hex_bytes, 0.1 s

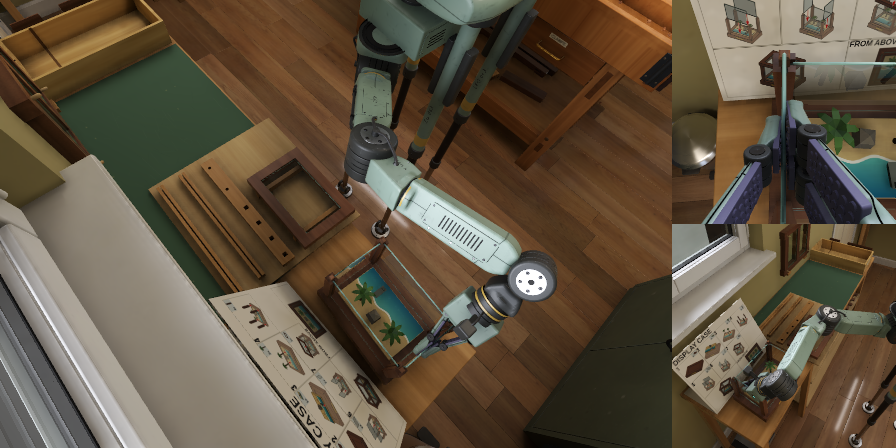R 225 727 61, -52 76 -39, -60 0 80, 2. Base. Camera 894, 6 91 40, 100 -7 0

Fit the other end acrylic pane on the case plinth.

7CA801844800800800FFF800800800
